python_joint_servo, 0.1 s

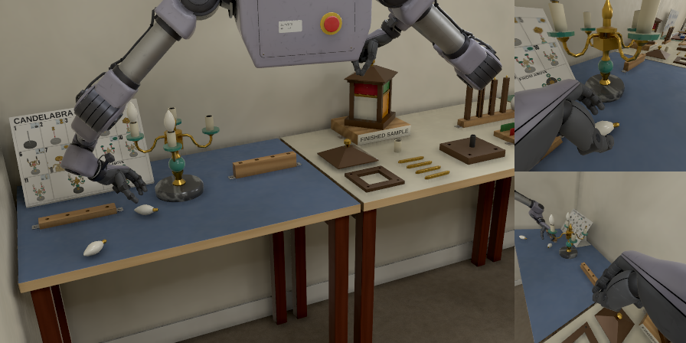R joints 4 48 129 83 -82 -6, 394 -255 376, -21 25 -94, 66 75 5, 0, tips 15 41 124, 21 52 125, 5 49 125, -12 41 60, -27 39 55. L joints -15 47 70 110 -56 -50, 292 454 78, -14 -55 -83, -97 24 0, 49, tips 15 -15 124, 23 -79 125, 5 -79 125, -11 -40 66, -27 -37 59. Torso joints 710. Base. Camera -1343 238 831, 91 -8 -40, -11 -99 -5
right.servo_j([0.067, 0.830, 2.248, 1.446, -1.439, -0.104])
right.gripper.move(0.000)
right.move_thumb(0.015, 0.041, 0.124)
right.move_index(0.021, 0.052, 0.125)
right.move_middle(0.005, 0.049, 0.125)
right.move_ring(-0.012, 0.041, 0.060)
right.move_little(-0.027, 0.039, 0.055)
left.servo_j([-0.266, 0.820, 1.227, 1.928, -0.969, -0.879])
left.gripper.move(0.049)
left.move_thumb(0.015, -0.015, 0.124)
left.move_index(0.023, -0.079, 0.125)
left.move_middle(0.005, -0.079, 0.125)
left.move_ring(-0.011, -0.040, 0.066)
left.move_little(-0.027, -0.037, 0.059)
torso.move(0.710)
base.move(0.000, 0.000, 0.000)

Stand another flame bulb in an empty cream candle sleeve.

right.servo_j([0.072, 0.827, 2.245, 1.445, -1.448, -0.105])
right.move_thumb(0.016, 0.045, 0.123)
right.move_index(0.021, 0.049, 0.124)
right.move_middle(0.005, 0.049, 0.124)
right.move_ring(-0.011, 0.041, 0.060)
left.servo_j([-0.266, 0.819, 1.229, 1.928, -0.966, -0.878])
left.move_index(0.024, -0.079, 0.125)
left.move_ring(-0.011, -0.040, 0.065)
base.move(-0.012, 0.026, -0.067)
